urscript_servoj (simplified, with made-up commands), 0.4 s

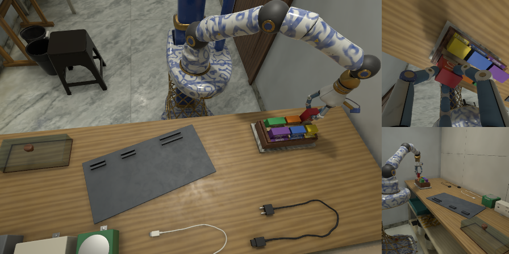R joints -45 48 12 58 -10 77 144, 435 453 937, -1 -3 -100, 2 -100 3, 33, tips 0 -23 146, 23 13 146, -21 13 146. Torso joints 483. Base. Camera 836 -171 1610, -49 12 -87, 13 99 6
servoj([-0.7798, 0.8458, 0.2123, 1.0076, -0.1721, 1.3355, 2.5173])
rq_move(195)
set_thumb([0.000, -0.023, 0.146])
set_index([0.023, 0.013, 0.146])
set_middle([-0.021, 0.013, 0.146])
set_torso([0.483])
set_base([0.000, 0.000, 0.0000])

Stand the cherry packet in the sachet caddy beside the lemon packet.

servoj([-0.7813, 0.8547, 0.2096, 1.0206, -0.1725, 1.3133, 2.5194])
rq_move(222)
set_thumb([0.000, -0.019, 0.145])
set_index([0.014, 0.010, 0.142])
set_middle([-0.012, 0.010, 0.143])
set_base([0.000, 0.000, -0.0001])
